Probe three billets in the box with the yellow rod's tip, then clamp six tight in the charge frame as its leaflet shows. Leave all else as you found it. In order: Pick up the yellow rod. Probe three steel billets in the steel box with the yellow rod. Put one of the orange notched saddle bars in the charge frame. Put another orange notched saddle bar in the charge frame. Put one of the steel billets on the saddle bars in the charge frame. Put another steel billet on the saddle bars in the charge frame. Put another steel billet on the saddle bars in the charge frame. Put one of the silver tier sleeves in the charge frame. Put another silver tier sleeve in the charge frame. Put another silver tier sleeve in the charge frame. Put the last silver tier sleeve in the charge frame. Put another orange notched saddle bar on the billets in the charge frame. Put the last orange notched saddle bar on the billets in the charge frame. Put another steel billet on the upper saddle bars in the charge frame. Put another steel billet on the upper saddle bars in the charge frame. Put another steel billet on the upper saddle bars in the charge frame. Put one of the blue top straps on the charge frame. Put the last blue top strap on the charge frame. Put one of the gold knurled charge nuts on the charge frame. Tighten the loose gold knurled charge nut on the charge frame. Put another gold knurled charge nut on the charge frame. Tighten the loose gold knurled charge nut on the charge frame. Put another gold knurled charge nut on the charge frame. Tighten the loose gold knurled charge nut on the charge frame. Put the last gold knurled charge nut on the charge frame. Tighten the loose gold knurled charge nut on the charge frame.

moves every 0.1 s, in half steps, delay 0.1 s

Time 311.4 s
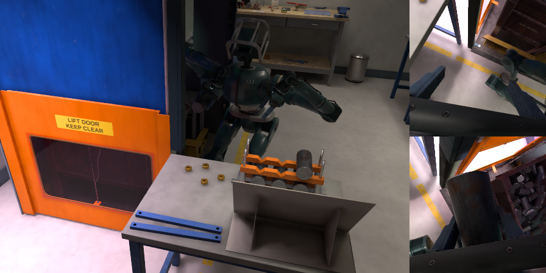C530 R503688650448585496421453539062e472627697 L580683624447585501502500600110e669682629

B527540548
B527540549
B527540549
B526539547
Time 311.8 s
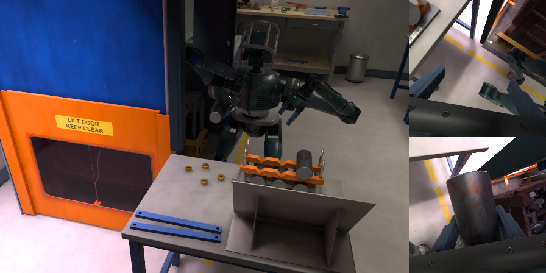C530 R522688627449585490417453529062e484627673 L601683610448585494489500599110e686682627

B525538545
B524535543
B523533540
B521530538
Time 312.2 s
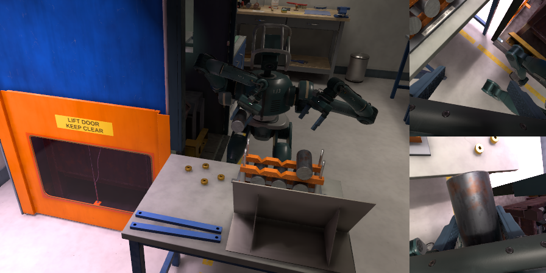C530 R547688603451585482413453517062e505627639 L628683598449585486475500597110e713682627

B519527534
B517524529
B514520524
B511516519
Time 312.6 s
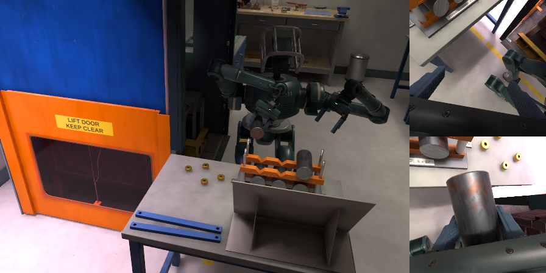C530 R565688590452585478412453509062e520627622 L646683592450585482466500594110e727682629

B508511514
B506507509
hold
hold
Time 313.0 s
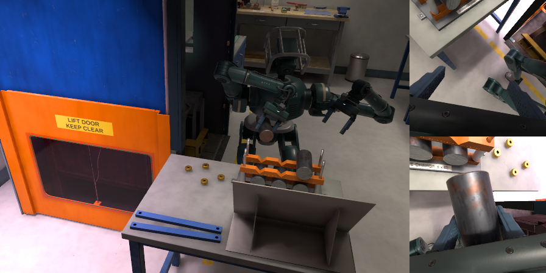C530 R571688586453585476412453506062e524627617 L652683591451585480463500593110e732682630

hold
hold
hold
R502472496e504488510
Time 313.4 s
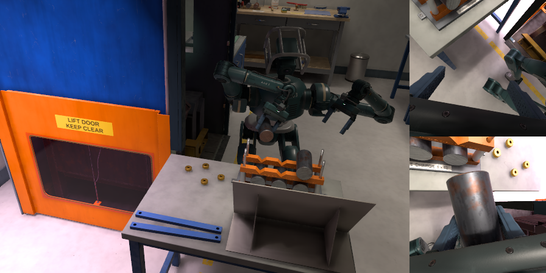C530 R570688586453585476412453506062e524627617 L651683591451585480463500593110e732682630

R500458484500502500500e508478520
R496444468498504500500e508478520
R494436454496506500500e508486510
R489434434496508500500e512492502
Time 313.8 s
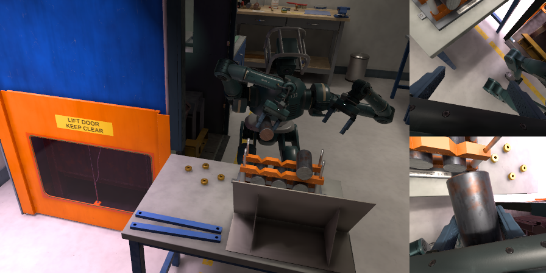C530 R569681579453586478412454508062e525625619 L651683591451585480463500593110e732682630

R485436418496510498500e524486504
R481450408496512498500e532494494
R481460402496514498500e534508480
R481474398496514498500e536524468
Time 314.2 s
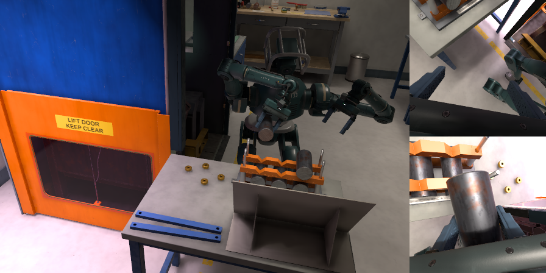C530 R565674560454587481411456516062e530626616 L651683591451585480463500593110e732682630

R481482402494512498500e540528466
R485496418494510498500e534532468
R491510438e528530472
R494522458496502500500e518524480
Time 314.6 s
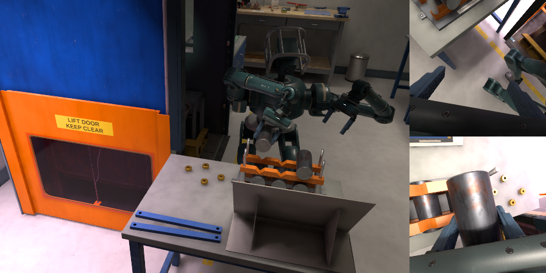C530 R561677542455588483412459522062e537634608 L651683591451585481463500593110e732682630

R496524470e510520484
R498520480e504522484
R500510484e506518488
R500496492e506506496
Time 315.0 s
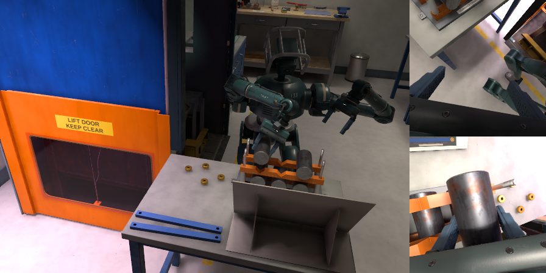C530 R559686536455588483412459523062e537640604 L651683591451585481463500593110e732682630

R502482500498500502500e508496502
Re506492504
Re506490504
Re506490504
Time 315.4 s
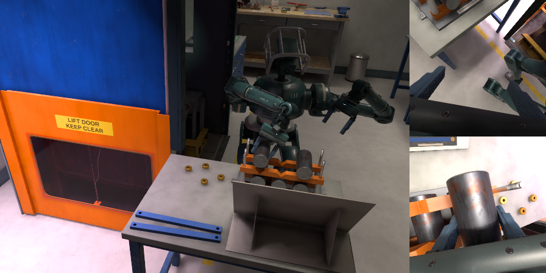C530 R559687535455588483412459523062e537640604 L651683591451585481463500593110e732682630

Re506492504
Re506492504
R504476504e506492504
R504486506e502494502
R504496506e500498502
